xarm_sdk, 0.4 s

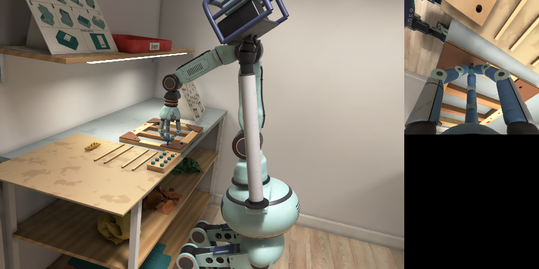R 332 2 60, 0 0 -100, 100 -2 0, 11, tips 0 -15 147, 12 6 146, -10 6 148. Base. Camera -142 1296 534, 23 -92 -31, -95 -27 12
arm.set_servo_cartesian([331.8, 2.5, 60.1, -179.8, -0.2, 89.0])
arm.set_gripper_position(68)
arm.move_thumb(0.0, -15.2, 146.6)
arm.move_index(12.0, 6.5, 146.2)
arm.move_middle(-10.4, 6.1, 147.5)
base.move(0.0, 0.0, 0.0)

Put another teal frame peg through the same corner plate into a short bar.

arm.set_servo_cartesian([332.0, 2.6, 51.2, -179.9, -0.2, 89.0])
arm.set_gripper_position(0)
arm.move_thumb(0.0, -12.8, 145.6)
arm.move_index(8.4, 5.0, 144.7)
arm.move_middle(-5.7, 3.0, 145.2)
base.move(0.0, 0.1, 0.0)
